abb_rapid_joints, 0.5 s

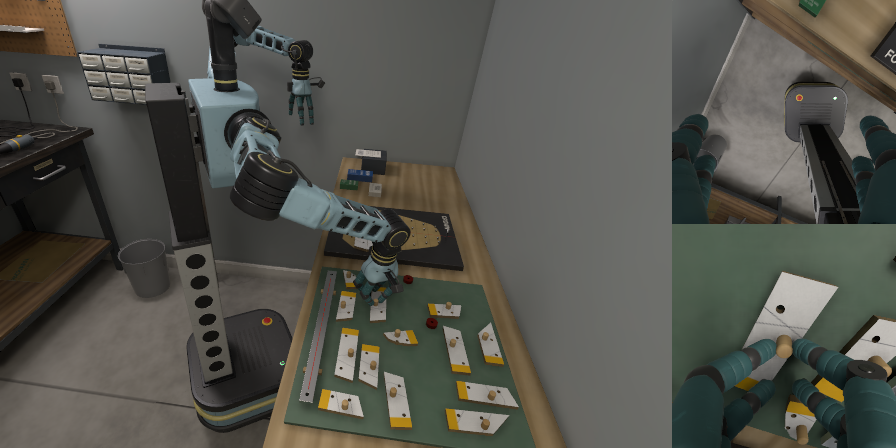R joints 63 107 -91 112 -84 61 2, 292 -479 38, 0 14 -99, -100 2 0, 10, tips 19 -13 132, 19 14 132, -19 15 131, -19 -15 131. L joints -10 128 32 129 -50 80 -41, 342 227 293, 0 0 -100, 0 -100 0, 112, tips 19 66 131, 19 -66 131, -19 -66 131, -19 66 131. Torso joints 749. Base. Camera -98 -1049 678, 36 76 -54, 91 -40 5
T_ROB_R: MoveAbsJ [62.5,107.3,-90.9,112.3,-84.1,61.2,2.4], vmax, fine, tool0;
T_ROB_R: g_MoveTo 10.4;
T_ROB_R: Set_thumb [18.6,-12.9,131.7];
T_ROB_R: Set_index [18.6,13.7,131.6];
T_ROB_R: Set_middle [-18.6,14.6,131.1];
T_ROB_R: Set_ring [-18.6,-15.1,130.9];
T_ROB_L: MoveAbsJ [-10.3,128.1,31.5,128.6,-50.0,79.5,-40.8], vmax, fine, tool0;
T_ROB_L: g_MoveTo 111.7;
T_ROB_L: Set_thumb [18.6,66.1,131.0];
T_ROB_L: Set_index [18.6,-66.1,131.0];
T_ROB_L: Set_middle [-18.6,-66.1,131.0];
T_ROB_L: Set_ring [-18.6,66.2,131.0];
Set_torso [749.1];
Set_base [0.0,0.0,0.0];

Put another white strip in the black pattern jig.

T_ROB_R: MoveAbsJ [62.5,107.3,-90.9,112.4,-84.2,61.1,2.5], vmax, fine, tool0;
T_ROB_R: g_MoveTo 8.4;
T_ROB_R: Set_thumb [18.5,-12.3,131.6];
T_ROB_R: Set_index [18.6,11.8,131.1];
T_ROB_R: Set_middle [-18.6,5.5,131.2];
T_ROB_R: Set_ring [-18.6,-7.3,130.9];
Set_base [-0.1,-0.1,0.0];
